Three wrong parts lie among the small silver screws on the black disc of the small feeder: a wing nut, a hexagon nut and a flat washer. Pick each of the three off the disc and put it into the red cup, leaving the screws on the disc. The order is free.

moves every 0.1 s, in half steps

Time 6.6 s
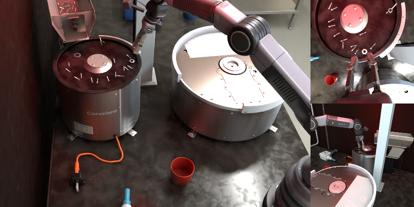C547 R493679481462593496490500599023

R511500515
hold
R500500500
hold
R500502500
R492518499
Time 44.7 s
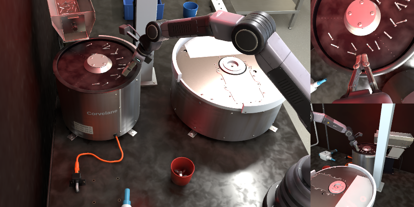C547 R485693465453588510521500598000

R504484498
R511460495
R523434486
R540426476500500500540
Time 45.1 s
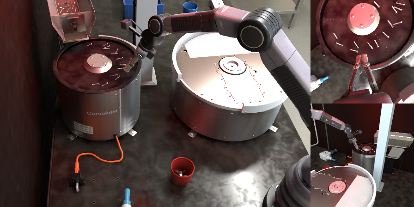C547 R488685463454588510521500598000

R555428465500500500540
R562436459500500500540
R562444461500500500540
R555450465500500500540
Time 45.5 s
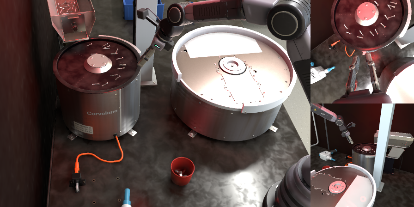C547 R500672456453588510521500598019

R541464474498500500540
R526476484498500500540
R513490493500500498540
R504496498500500498540
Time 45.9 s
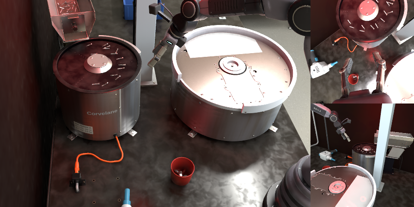C547 R506666452453588510521500598055

R500500500500500500537
hold
hold
hold
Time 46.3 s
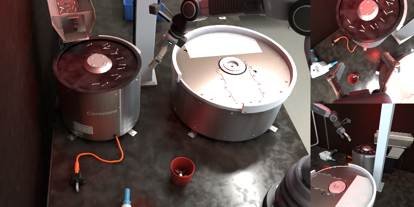C547 R506666452453588510521500598090

hold
hold
hold
hold
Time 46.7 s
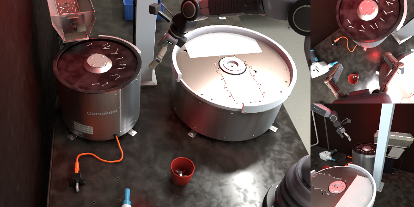C547 R506666452453588510521500598092

hold
hold
hold
hold
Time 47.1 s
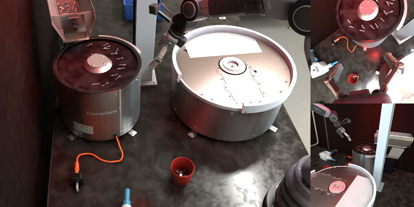C547 R506666452453588510521500598092

done
